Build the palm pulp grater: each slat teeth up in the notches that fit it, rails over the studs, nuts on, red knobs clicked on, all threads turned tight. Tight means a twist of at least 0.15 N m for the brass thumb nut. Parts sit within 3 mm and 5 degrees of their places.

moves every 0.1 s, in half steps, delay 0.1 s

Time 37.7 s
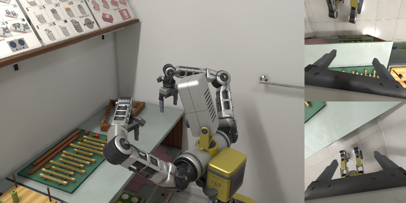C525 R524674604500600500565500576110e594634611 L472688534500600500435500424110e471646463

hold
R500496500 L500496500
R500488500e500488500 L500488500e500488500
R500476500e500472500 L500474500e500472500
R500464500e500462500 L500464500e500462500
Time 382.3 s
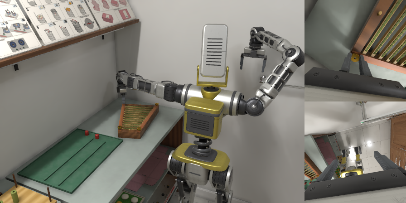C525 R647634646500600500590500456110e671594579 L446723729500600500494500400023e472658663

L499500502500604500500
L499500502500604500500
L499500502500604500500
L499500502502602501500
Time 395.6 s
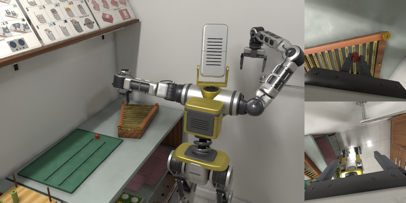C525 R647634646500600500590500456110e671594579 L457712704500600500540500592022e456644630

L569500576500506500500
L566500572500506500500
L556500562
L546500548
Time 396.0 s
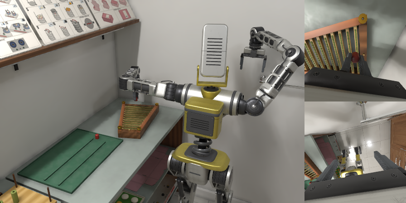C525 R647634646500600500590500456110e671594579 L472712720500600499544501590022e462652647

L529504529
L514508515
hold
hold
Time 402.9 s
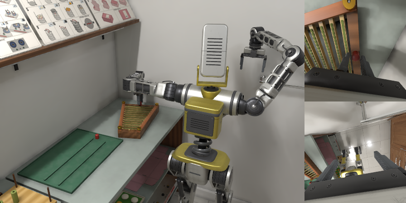C525 R647634646500600500590500456110e671594579 L477724725500600500544500590032e466658655

hold
L500500500500500500468
hold
hold
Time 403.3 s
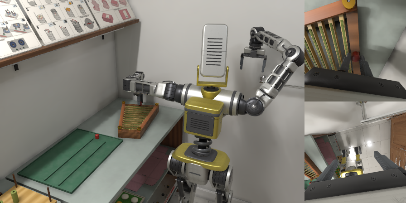C525 R647634646500600500590500456110e671594579 L478724725500600500544500590022e466658655

hold
hold
L500498500
L500496500
L500494500
hold
hold
L500498500
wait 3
L500498500500500500510
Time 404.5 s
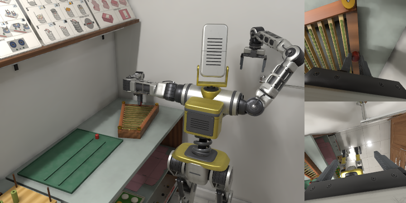C525 R647634646500600500590500456110e671594579 L478724725500600500544500590022e466658655

hold
hold
L501502498
L501498498
L499484497
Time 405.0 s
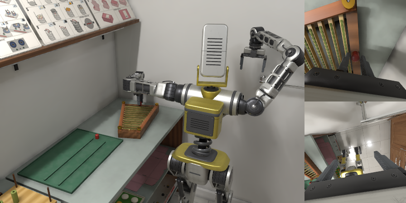C525 R647634646500600500590500456110e671594579 L478724725500600500544500590032e466658655

L496472495
L487464487
L472464474
L454476456
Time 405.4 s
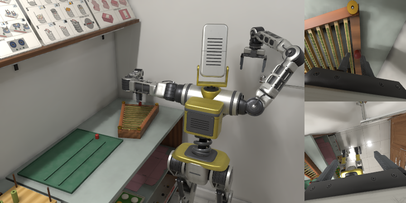C525 R647634646500600500590500456110e671594579 L476718723500600500544500590032e465656653

L446490447
L450496451
L462498463
L475500476
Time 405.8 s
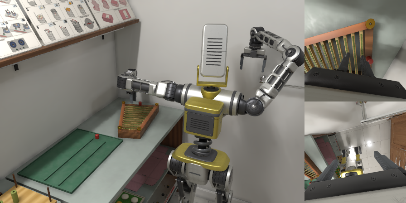C525 R647634646500600500590500456110e671594579 L464715712500600500544500590032e459648641

L487502487
L494502494
L498500499
hold
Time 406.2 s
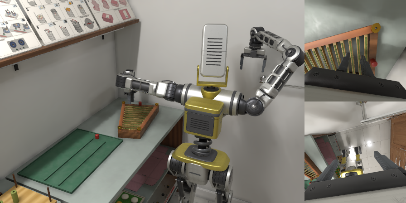C525 R647634646500600500590500456110e671594579 L462715710500600500543500590032e459646639

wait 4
L502500501
hold
hold
hold
B500500502
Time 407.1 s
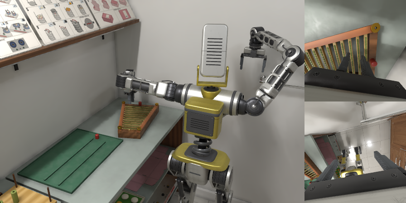C525 R647634646500600500590500456110e671594579 L462715710500600500544500590032e459647640

B500500508
B500500514
B500500512
B495500507
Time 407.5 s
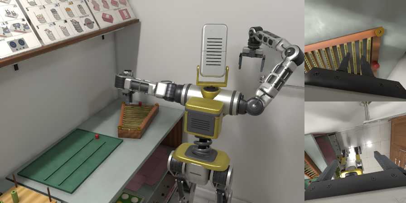C525 R645634648500600500591500459110e671594582 L459715707500600500541500591032e457647637

B483500509
B467499517
B454499523
L496498495 B447499526
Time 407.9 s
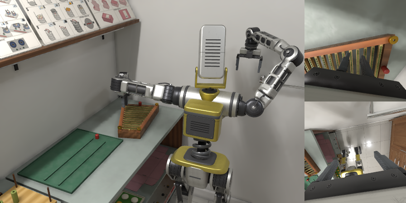C525 R637634640500600500593500463110e666594575 L448715690500600500536500593032e449647619

R498500499 B449499526
B457499523
B469499516
L504502505 B486500508
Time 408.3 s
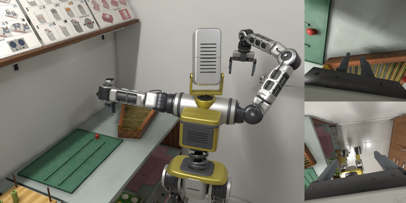C525 R625633626500600500595500469110e659594566 L433715664500600500530500595032e441647597

hold
R503502507 L501502505
hold
hold
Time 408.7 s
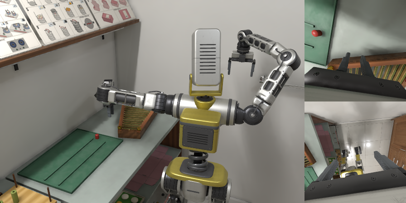C525 R624634626500600500595500470110e658594564 L432716663500600500530500595032e439647592

hold
hold
hold
hold
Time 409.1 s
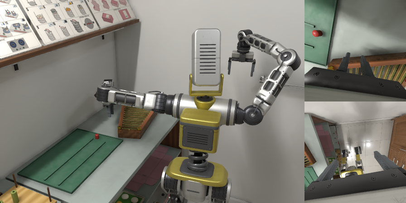C525 R624634626500600500595500470110e658594564 L432715662500600500530500595032e439647592

L496500488500500500504
L488500474
L474500450
L463500429
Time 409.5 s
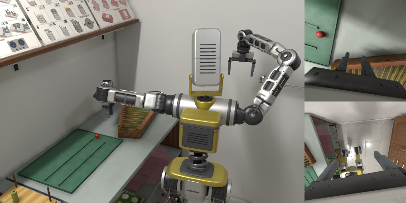C525 R624634626500600500595500470110e658594564 L429716656500600500530500595036e439643587

L456500413
L453502407
L455512408
L458524414
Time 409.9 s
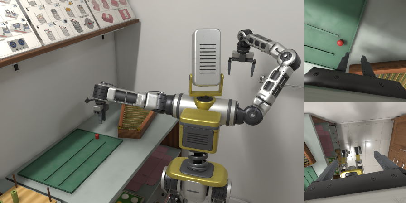C525 R624634626500600500595500470110e658594564 L419717637500600500530500595036e439635572

L468536437
L480544460
L491538480
L497526493
